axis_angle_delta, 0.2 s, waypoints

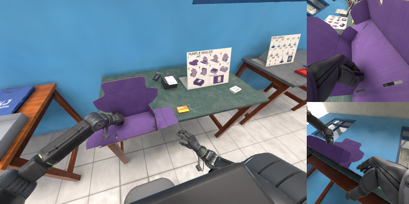R 330 -250 759, 72 52 -45, 44 16 88, 65, tips 12 0 105, 17 78 107, 3 79 105, -11 79 102, -23 79 90. L 511 89 795, 25 10 -96, -39 92 -1, 0, tips 13 -33 104, 16 -44 104, 3 -42 105, -11 -42 101, -23 -43 91. Base. Camera 124 -23 1373, 65 -18 -74, -27 -96 0

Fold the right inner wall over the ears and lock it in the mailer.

right position: 0.0 0.0 -0.6; rotation: 0.86 -0.49 0.15 2.3; gripper: 6.6; thumb: 0.0 0.0 0.0; index: 0.0 0.4 -0.2; middle: -0.1 0.1 0.0; little: 0.0 0.1 0.0
left position: -0.1 0.2 -1.2; rotation: 0.40 0.92 0.00 0.7; thumb: 0.1 -1.9 -0.9; index: 0.0 1.0 -0.4; middle: 0.1 0.5 -0.3; ring: 0.0 0.1 0.0; little: 0.0 0.1 0.0
base: 0.0 0.0 0.0
